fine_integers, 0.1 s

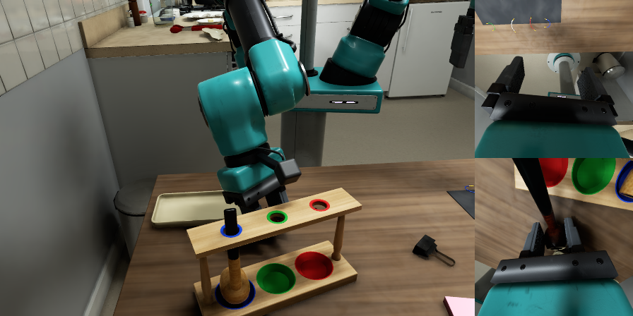R 831 -51 837, 20 33 -92, 77 -64 -6, 36. L 641 281 1040, 0 0 -100, 0 -100 0, 94. Camera 1247 -14 1181, -86 -17 -49, -17 98 -4
83126,-5057,83720,-26195,-12127,-4796,3621,64076,28148,103954,31413,-7,11,9400

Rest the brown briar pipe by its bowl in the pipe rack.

84095,-4534,83826,-25570,-12441,-5496,35,64081,28134,103966,31409,-6,8,9400
